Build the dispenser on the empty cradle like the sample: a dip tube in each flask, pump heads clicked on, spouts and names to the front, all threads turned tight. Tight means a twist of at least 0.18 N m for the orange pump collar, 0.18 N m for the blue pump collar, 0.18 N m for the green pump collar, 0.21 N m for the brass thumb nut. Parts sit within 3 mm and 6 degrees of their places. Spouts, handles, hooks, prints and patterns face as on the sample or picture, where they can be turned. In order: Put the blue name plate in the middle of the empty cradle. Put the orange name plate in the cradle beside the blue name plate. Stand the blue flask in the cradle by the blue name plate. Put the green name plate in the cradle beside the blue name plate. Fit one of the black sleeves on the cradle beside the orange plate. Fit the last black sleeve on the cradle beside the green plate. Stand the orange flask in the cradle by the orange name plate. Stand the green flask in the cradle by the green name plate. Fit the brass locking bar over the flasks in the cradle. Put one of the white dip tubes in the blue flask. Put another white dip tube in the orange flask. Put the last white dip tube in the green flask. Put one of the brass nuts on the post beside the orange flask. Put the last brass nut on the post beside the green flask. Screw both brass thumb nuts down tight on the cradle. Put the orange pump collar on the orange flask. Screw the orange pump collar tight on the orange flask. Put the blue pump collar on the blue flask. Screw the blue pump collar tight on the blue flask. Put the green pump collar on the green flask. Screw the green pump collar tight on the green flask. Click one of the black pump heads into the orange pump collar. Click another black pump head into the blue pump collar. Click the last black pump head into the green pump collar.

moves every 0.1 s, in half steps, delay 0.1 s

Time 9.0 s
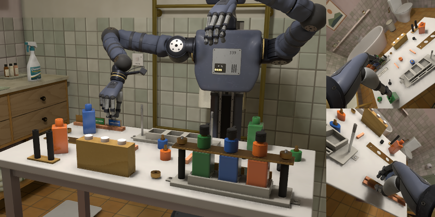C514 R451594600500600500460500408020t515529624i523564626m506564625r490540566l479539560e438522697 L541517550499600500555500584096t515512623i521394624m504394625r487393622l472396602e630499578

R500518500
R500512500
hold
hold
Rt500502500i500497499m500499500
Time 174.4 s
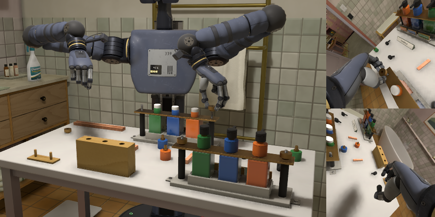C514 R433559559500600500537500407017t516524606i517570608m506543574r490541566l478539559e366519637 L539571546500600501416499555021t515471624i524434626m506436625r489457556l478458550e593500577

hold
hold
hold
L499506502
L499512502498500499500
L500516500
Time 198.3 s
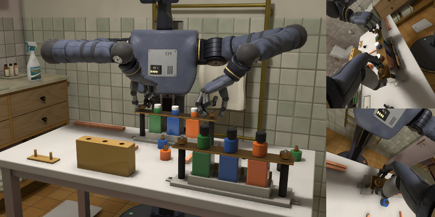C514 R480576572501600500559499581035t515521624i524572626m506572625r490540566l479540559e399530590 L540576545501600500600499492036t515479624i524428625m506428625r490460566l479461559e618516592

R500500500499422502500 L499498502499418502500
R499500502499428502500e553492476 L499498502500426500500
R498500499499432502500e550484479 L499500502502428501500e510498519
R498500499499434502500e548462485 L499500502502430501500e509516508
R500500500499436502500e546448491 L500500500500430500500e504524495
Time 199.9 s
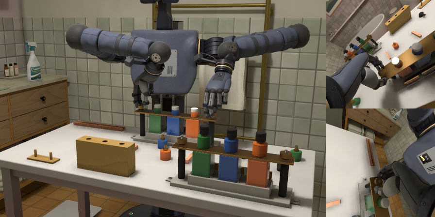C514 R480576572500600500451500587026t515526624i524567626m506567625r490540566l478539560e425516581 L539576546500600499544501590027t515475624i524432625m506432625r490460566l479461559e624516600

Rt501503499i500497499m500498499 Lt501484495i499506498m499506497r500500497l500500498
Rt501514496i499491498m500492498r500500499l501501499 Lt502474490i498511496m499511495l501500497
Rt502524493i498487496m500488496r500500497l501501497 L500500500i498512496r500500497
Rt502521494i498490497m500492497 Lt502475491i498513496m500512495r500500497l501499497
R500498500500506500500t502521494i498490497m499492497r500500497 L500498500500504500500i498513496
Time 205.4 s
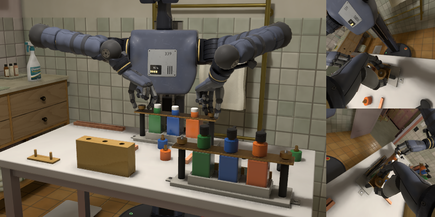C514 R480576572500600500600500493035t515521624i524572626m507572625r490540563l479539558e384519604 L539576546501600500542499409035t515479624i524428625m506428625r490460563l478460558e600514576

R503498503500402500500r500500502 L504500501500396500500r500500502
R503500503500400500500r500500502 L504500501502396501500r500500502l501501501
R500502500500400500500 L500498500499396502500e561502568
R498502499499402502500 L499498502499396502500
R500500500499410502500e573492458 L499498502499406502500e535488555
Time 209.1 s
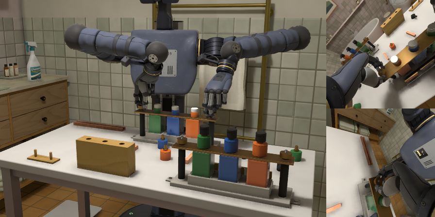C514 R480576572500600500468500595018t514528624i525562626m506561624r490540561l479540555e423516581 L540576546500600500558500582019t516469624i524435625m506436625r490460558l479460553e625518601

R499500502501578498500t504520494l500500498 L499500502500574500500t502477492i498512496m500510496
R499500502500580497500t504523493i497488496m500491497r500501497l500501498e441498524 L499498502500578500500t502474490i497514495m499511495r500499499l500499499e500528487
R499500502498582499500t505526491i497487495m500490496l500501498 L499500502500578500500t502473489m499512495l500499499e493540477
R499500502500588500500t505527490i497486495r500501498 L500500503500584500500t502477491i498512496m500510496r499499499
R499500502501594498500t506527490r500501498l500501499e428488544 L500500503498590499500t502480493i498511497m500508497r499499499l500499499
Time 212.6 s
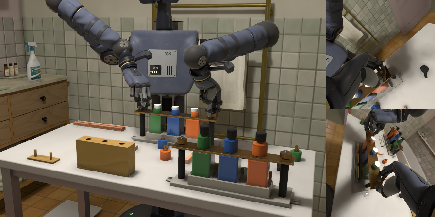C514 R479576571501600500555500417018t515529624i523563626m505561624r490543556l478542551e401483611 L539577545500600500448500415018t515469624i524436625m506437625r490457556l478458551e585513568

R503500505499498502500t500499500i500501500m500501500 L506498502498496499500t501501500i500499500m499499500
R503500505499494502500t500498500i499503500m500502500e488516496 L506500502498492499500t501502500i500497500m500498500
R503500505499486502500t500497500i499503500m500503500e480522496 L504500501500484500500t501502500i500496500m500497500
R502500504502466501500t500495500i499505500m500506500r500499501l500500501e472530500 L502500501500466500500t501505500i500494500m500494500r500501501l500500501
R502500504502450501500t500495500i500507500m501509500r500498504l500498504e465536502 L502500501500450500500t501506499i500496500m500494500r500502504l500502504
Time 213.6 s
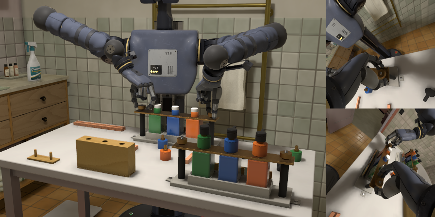C514 R480576572500600500592500461036t515522624i524572626m506573625r490540563l478540557e388500609 L540576546500600500509500400035t516479624i524429625m506428625r490459562l478459556e593515571

R499502502500422500500r500500502e492614465 L501498498500420500500r500500502l501501503
R502502501500412500500m501500501 L503498500499410502500r500500502l500500502e563500543
R502500501499404502500l501500501 L503500503499402502500
R503498500499402502500r500500501 L502500501499398502500r500501501
R502500501500400500500 L502500501500396500500t499500500
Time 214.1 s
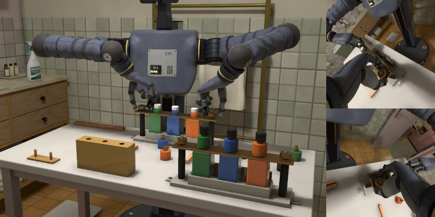C514 R480576572500600500592500539035t515522625i524572626m507572626r490540565l478540559e388525599 L540576546501600499580499439035t516479624i524429625m506428625r490459566l478461559e608515582

R500502500500400500500l500499501e573514446 L500498500500396500500
R500502500499402502500 L500498500499398502500
R500500500499412502500e571488460 L499498502499408502500
R500500500499424502500 L499498502500418503500
R497500500499430502500e553490476 L499498502499424502500
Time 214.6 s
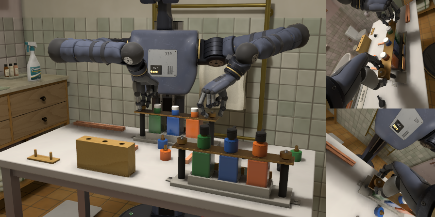C514 R480576572501600500529500596035t515522625i524572626m507572626r490540566l478539560e407528586 L540576546501600500596500527035t515479624i524429625m506428625r490460566l478461559e623515598

R497500500499432502500 L499500502500430500500e508490519
R500500500499436502500e549476484 L499500502500432500500e505508507
R501500498499438502500e547452489 L500500500500432500500e504520495
R501500498499442502500e545440495 L501500498500436500500
R500500500499450502500e537450499 L500500497500444500500
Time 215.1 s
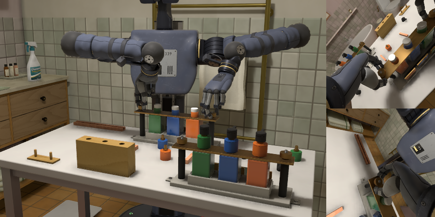C514 R480576572501600500468500595035t515522625i524572626m507572626r490540566l478539560e420522581 L540576546500600500561500580035t515479624i524429625m506428625r490460566l478461559e625515602

R499500502500470500500 L498498499500468500500
R497500500500490500500
L498500499500498500500
hold
hold
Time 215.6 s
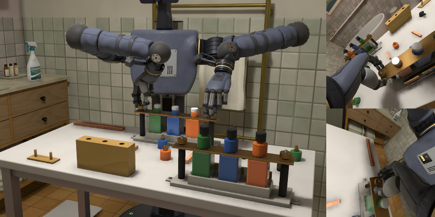C514 R480576572500600500451500587035t515522625i524572626m507572626r490540566l478539560e425516581 L539576546500600500543500590035t515479624i524429625m506428625r490460566l478461559e624514600

Rt500506500i500494500m500494500 Lt500495500i500504500m500505500
Rt500507500i500493500 Lt500488500i500511500m500511500
Rt501509498i499495499m499495498r500500499l501500499 Lt501492499i499503500m500503500r500500499
Rt500504500i500495500m500496500r501500500l501500500 Lt500498500i500502500m500502500r500500501
Rt500499500i500494500m500495500r501500500 Lt501495499i499503499m500503499r500499500
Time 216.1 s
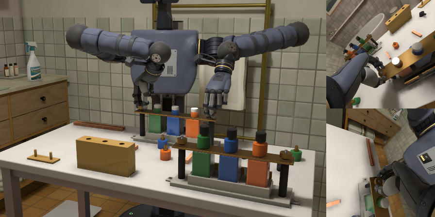C514 R480576572500600500451500587023t515527624i523566625m506566625r490540566l479539559e425516581 L539576546500600500543500590023t515472624i524434625m507434625r490460566l478461559e623514600

Rt500499500i500496500 Lt501485496i499510498m499509497r500500498l501500498
Rt500505499m500498499r499500500 Lt502474491i498514496m499513495r500500497
Rt501517495i499494497m499495497r499500498l500501498 Lt503473489i498515495m499513494r500500497l501499497
Rt503527491i498489496m499491495r499500497l500500497 Li498515495m500513495r500500497l501500497
Rt503529489i498486495m499489495 Lr500500497
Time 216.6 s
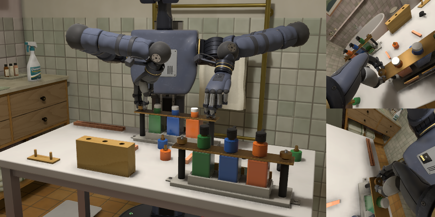C514 R480576572500600500451500587019t515528624i524564625m506562625r490540565l479539559e425516581 L539576546500600500543500590018t515469624i524435625m506437624r490460563l479460557e623514600

R499498502500506500500t503524492i498488496m500491496r500500497l501500497 L500498500500506500500t503474490r500500497l500500498
R499498502500526500500t502519494i499489497m500494498r500500497e489496504 L500498500500524500500r500500497l500500498
R499498502500546500500t503521494l501501498 L499498502500544500500
R499498502500564500500t503519494r500500497l500501498e463500511 L500500503500562500500m499512495r500499497l500499498
R499500502501576498500t504522493m500492497l500500498 L499500502500572500500e509524505
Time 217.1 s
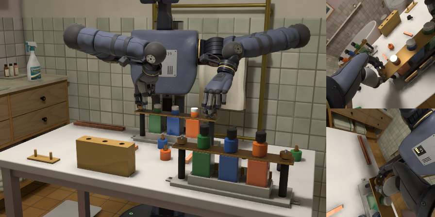C514 R480576572500600500474500597018t513529624i524563625m506562625r490540561l479540555e422516581 L540576546500600500563500578018t515469624i525435625m506437625r490460559l479461554e625516602

R497500503498582499500t505525491i497487496m500491496r500501497l500500498 L499500502500576500500e506544492
R497498503498582499500t506528489i497486495m500490495l500501498 L500500503500578500500r499499499l500499498e496550479
R499500504501584498500r500501498 L502500501500580500500
R499500504501592498500r500501498e432492540 L500500503500588500500
R499498504500598500500m499490496l500501499 L500500503498594499500t502474490r500499499
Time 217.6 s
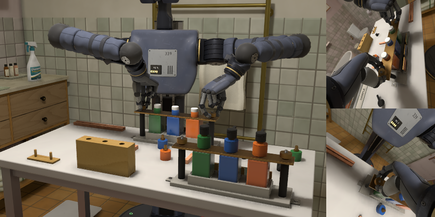C514 R480576572500600500549500587017t513529624i524563625m506561624r490541557l478541552e407516587 L540577545500600500599500516018t516469624i525436625m505437625r490458557l478459551e625524598

R499498504500600500500e432474555 L500500503500596500500
R499500504500602497500t507528489r500501499 L500500503500594500500
R499500504498602499500e452450562 L500500503500594500500e441496439
R501498506498598499500 L502500504498592499500
R501500506498592499500e507404552 L502498504498588499500
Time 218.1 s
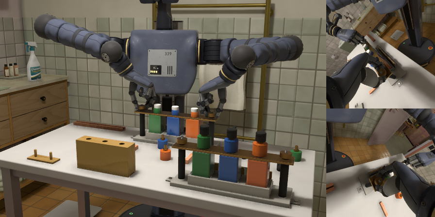C514 R480576571499600500599501511017t513530624i524563625m506562624r490542556l478542551e391508602 L539577545499600500575500434018t515469624i525436625m505437625r490458556l478459551e612525583

R503500505498584499500t508527490i497485495r499501500 L502498504500580497500e443486459
R503498505500560500500 L502500504500558497500
R502498507500534500500 L503498503500532500500
R503498505500520500500 L503498503500518500500
R503498505500516500500 L503498503498514499500
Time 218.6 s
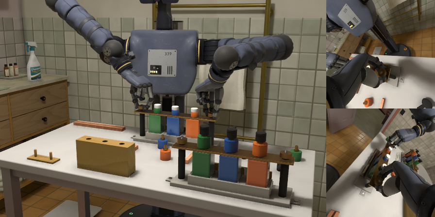C514 R479576571500600500590500456018t514530624i523564625m506561624r490543556l478542551e400483612 L539577545499600501530501405018t515470624i525436625m505438625r490458556l478459551e600524573

R503498505499514502500 L503498503498514499500
R503500505499514502500e550458512 L503498503498514499500
R502500507500514500500e538470510 L503500503498514499500
R502500507500514500500e519484508 L503500503498514499500
R503500505500514500500e502498501 L503498503498514499500
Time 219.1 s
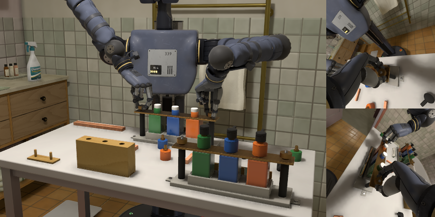C514 R479576572501600500582500443018t515530624i523564626m506562625r489543556l478542551e411473615 L539577545500600500517500401018t515470624i525437625m505438625r490458556l478459551e597524572

R505500507500516500500 L503498503498514499500
R503500505499516502500 L503498503500514500500
R503500505500514500500 L503498503500514500500e493494496
R503500505500516500500 L505498504498518499500t501474490
R503500505499530502500 L503500503498544499500e474474491
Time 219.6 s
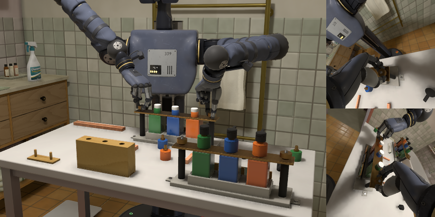C514 R479576572501600500573500432018t515530624i523564626m506561624r489543556l478542551e405477614 L539577545500600500503500400018t515470624i525437625m505438625r490458556l478459551e595524571

R503500505500542500500e482532480 L503500503500574500500e456450487
R503498505500532500500 L503498503500576500500e458450492
L503498503498560499500
R506498505499502502500t505527490i498483494m500491497 L503498503498534499500
hold
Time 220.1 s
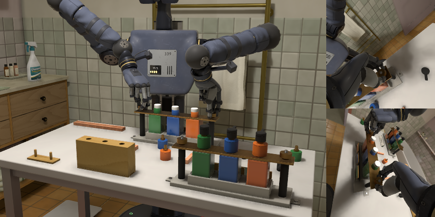C514 R479576572500600500555500417018t515530624i523564626m506561625r489543556l478542551e402482611 L539577545500600500450500414018t513470624i525437625m505438625r490458556l478459551e587515568

Lt504473490
hold
Rt504521493i499487496m500493497 Lt503478493i497511497m500510496
Rt502508498i500495499m500497499e491510495 Lt501491498i499504499m500504499
R505500504500498500500t500499500i500501500m500501500 L503498503500498500500t500501500i500499500m500499500
R505500504500494500500t500498500i499502500m500502500e488514496 L503500503500494500500t500502500i501498500m500498500
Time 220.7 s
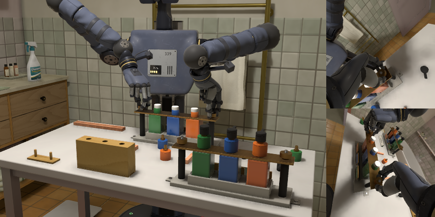C514 R479576572500600500555500416019t515529624i524564626m505562625r489543556l478542551e401483611 L539576546500600500448500415019t513471624i524436625m505437625r490458556l478459551e586515568

R505500504500488500500t500497500i499503500m500503500e484518497 L503500503500490500500t500502500i500497500m500497500
R502500504500472500500t501497500i500504500m500504500e473526501 L502500501500472500500t500503500i500496500m500496500
R500500503502456501500t501493500i500506500m500508500r500500503l500499501e466530503 L501500498500454500500t501505499i500494500m500493500r500502503l501502502
R500500500500448500500t501495500m501508500r500500504l501498505e470532502 L500500500499446502500t502505499i499495500m501494500r500502506l500502505
R501500498498448499500t500497500r500499503l500499504e468540498 L500500500499444502500t502503500r500502506
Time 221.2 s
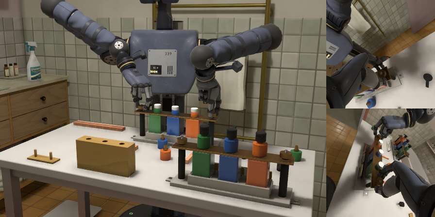C514 R480576572500600501574500433032t515523624i523570626m505570625r490543557l478541552e395488611 L540577546501600500471500404031t513477624i525431625m505431625r490459558l479460552e588516569

R501498498497448500500i501501500m501501500r500498506l501498504e459564490 L500500500500444500500r500500503
R500500500499444502500r500499504l501499505e455592482 L500500500500444500500r500500502l501500502
R499502502500436500500l501499504e461614476 L500500500500436500500t500499500r500500502
R499500502500430500500r500500502l500500502e478618470 L500500500499428502500l501500502
R500500500500422500500l500500501e499602463 L502500501499418502500r500500502e557500538
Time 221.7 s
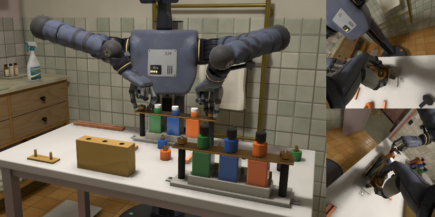C514 R480576572500600500598500480035t515522624i524572626m506572625r490542564l479539559e385509607 L539577546501600500528499404035t515479624i524429625m506429625r490460563l479461557e597517573

R500500500499410502500 L502498501500406503500r500500502l500500502
R502500501499402502500r500499501 L503498500500400503500r500500502l500500502e570500557
R502500501500400500500 L503500500500396500500
R502500501500400500500r500499501 L502500501500396500500e564498567
R500502500499402502500 L500498503499396502500
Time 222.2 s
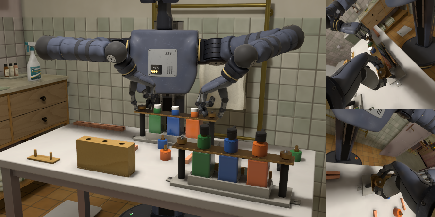C514 R480576572501600500579499562035t515522624i524572626m507572625r490540565l478539559e393527595 L540577546501600500593499464035t515478624i524429625m506429625r490460566l479461559e614517586

R500500500499406502500e575498453 L499498502499402502500e543492561
R500500500499416502500e567482465 L499498502499412502500
R498500499499426502500 L499498502500422500500
R498500499499432502500 L497498500500428500500
R500502500499434502500e549490481 L497500500500430500500e506488515
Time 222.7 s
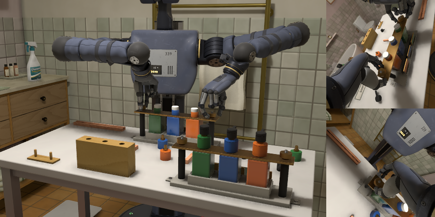C514 R480576572501600500511500599035t515522624i524572626m507572625r490540566l478539559e411527584 L540577546501600500589500545035t515478624i524429625m506429625r490460566l479461559e624514601

R500502500499436502500e547468487 L500500500500432500500e505508504
R500500500499440502500e543458491 L500500500500434500500e504522493
R500498500499444502500e539454496 L501500498499436502500e495520483
R500500500500458503500e530464498 L500500497499452502500
R500500500500480500500 L498498499
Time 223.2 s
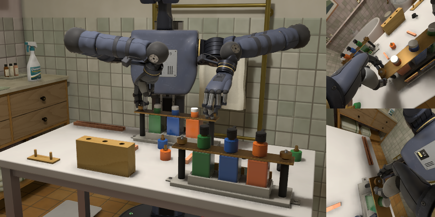C514 R480576572500600500456501590035t515522624i524572626m507572625r490540566l478539559e423519581 L540577546500600500548500588035t515478624i524429625m506429625r490460566l479461559e625516601

L498498499500494500500
R499500502500500500500 L500500500
hold
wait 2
Rt500504500i500493499m500496500 Lt500496500i500504500m500504500
Rt500512500m500488500 Lt500488500i500511500m500511500
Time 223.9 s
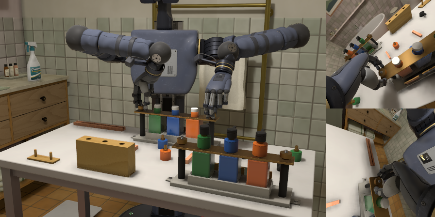C514 R480576572500600500452500587035t515522624i524572626m507572625r490540566l478539559e424517580 L540576546500600499543501590035t515478624i524429625m506429625r490460566l479461559e624515600

Rt500511500i500493500m500489500 Lt500494499i500503499m500503499
Rt500501500i500495500m500494500 Lt500499500i500502500m500502500
Rt500498499i500495500 Lt500497499i499504499m500502499
Rt501507498i499498499m500496498 Lt501486496i499510498m500509498r500500498l500500498
Rt502520495i499494498m499491497r500500498l501501498 Lt502476492i498514496m499513495r500500497l501500497
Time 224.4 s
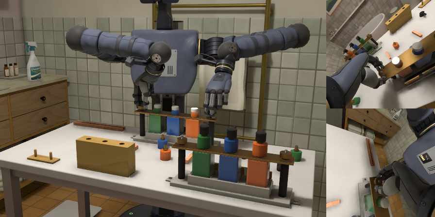C514 R480576572500600500452500587022t515526625i524564626m507563626r490540566l478539559e424517580 L540577546500600500543501590023t515472624i524434625m506435625r490460566l479461559e624515600

Rt502525493i498493497m499490496r500500497
R500498500500504500500t502523493i499492497l501501497 L499498502500504500500m500510496r500500497l501499497
R499498502500522500500t502521493r500500497e489496504 L499498502500522500500i498513496r500500497
R499500502500546500500t503522493i499490497m500489495r500500497l501500498 L499500502500544500500m500509497l500500498
R499500502500564500500t503523492l500500498e463500511 L499500502500560500500t502481494i499511497m499507497r500500497l500500498
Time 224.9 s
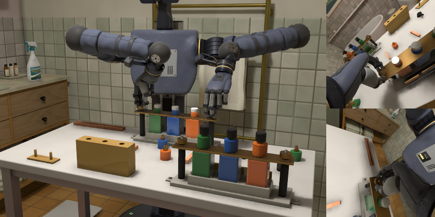C514 R480576572500600500458500591018t514529624i524563625m506561625r490540563l479540557e424517581 L540577545500600500549500587018t515470624i524435625m506438624r490460562l479460555e625516601

R499500502500574500500t503525492i498489497m499488495r500500497l500500498 L499500502500570500500t502483495l500500498
R497500503498580499500t504528490i498488496m499487494l500500498e444498521 L500500503500576500500t503480493i498512496m500509496r500499497l500499498e502532494
R497500503500582497500t504529489m499486494r500501497l500501498 L500500503498578499500t503479493i498513496l500499498e497546482
R497500503501586498500l500501498 L500500503498582499500r500499498e487542469
R497500503500592500500t505529489m499487494r500501498l500501498 L500500503501588498500t503476491i498515495m500510495r500499498l500499499
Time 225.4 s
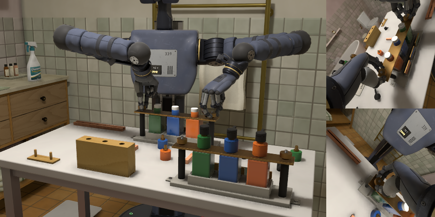C514 R480576572500600499525501597017t513529624i524562625m506561625r490540559l479540553e411517585 L540577545500600500592500540018t515469624i524435625m506438624r490459558l479459552e626523600

R497500503500598500500e427484549 L499500504501592498500t503475491m500511495l500499499
R499500504501600498500 L501500506500594500500r499499499
R499500504498600499500t506527490r500501499l500501499e436470559 L503500505500596500500r499498499
R499500504498600499500e451452560 L503500505500596500500
R501500506498598499500 L503500505500594497500
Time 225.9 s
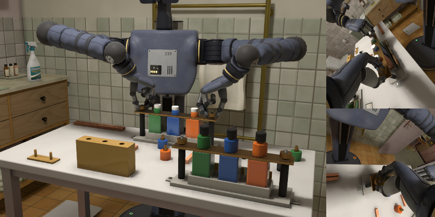C514 R480576571500600500592500540017t513530624i524563625m505561625r490541557l478541551e393512598 L539577545500600500590500457018t514469624i524435625m506437624r490458556l478458551e616527587

R501500506500590500500t505526490i498489496m500488494r500502499e496416549 L503500505500586497500e440492451
R502500507500582500500 L505500504500578497500t506475490e446482461
R502500507498564499500e556386535 L505500504500560497500
R502498507498538499500t506527490i497488496m500487494 L505500504500536497500
R503498505500520500500t506528489m500486493 L505500504500522497500
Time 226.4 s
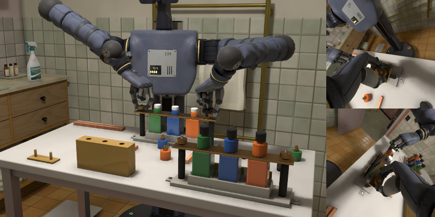C514 R480576571500600500593500463017t513530624i524563625m506561625r490543556l478542551e395489611 L539577545499600500538500407018t514470624i524436625m507438624r490457556l478458551e601525574

R503498505500516500500 L505498504500516497500
R503498505499516502500 L505498504498514499500
R503498505499514502500 L506500502498514499500
R502500507499514502500e550460515 L506500502498516499500
R502500507502514501500e531476510 L505498504498516496500
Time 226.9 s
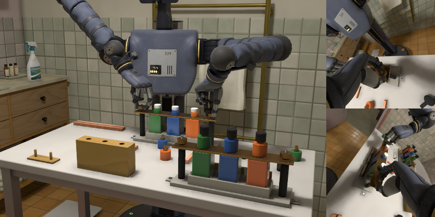C514 R479576571500600500585499447018t514530624i523563625m506561625r490543556l478542551e408475614 L539577545499600500522501402018t514470624i524436625m507438624r490457556l478458551e598525572

R502500507502514501500e507494504 L506498502498514496500
R504500508500516500500 L506500502498514499500
R505498507499516502500 L506500502498514499500
R503500505499514502500 L506498502500514497500
R503500505500516500500 L506498502497516497500
